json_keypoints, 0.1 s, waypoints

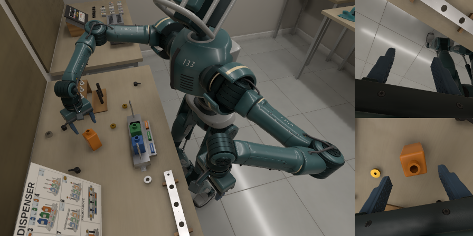R 535 -130 977, 1 0 -100, 96 28 1, 76. L 258 409 1061, 0 -1 -100, 0 -100 1, 60. Base. Camera 480 600 1687, -33 -58 -74, -86 51 -2
{"right": {"points": [534.3, -130.3, 1096.7, 488.6, -143.4, 976.5, 581.3, -116.8, 977.0]}, "left": {"points": [258.6, 410.2, 1180.7, 258.4, 369.5, 1061.0, 258.2, 449.3, 1060.5]}, "base": [0.0, 0.0, 0.000]}

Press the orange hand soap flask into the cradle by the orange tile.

{"right": {"points": [533.8, -131.2, 1057.9, 488.3, -144.9, 937.7, 580.7, -117.3, 938.2]}, "left": {"points": [259.3, 410.1, 1180.5, 258.6, 369.8, 1060.6, 259.0, 449.5, 1060.3]}}
